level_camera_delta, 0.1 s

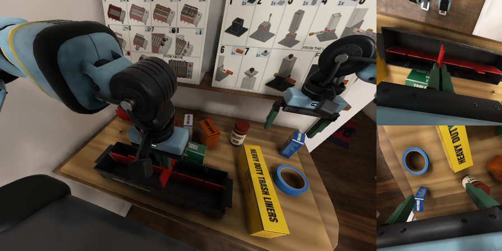R 310 279 271, 0 100 0, -95 0 30, 110. L -59 295 166, 0 100 0, -95 0 30, 3. Base. Camera 477, 0 70 72, 100 0 0

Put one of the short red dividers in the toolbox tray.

R500500500 L500514500500500500497
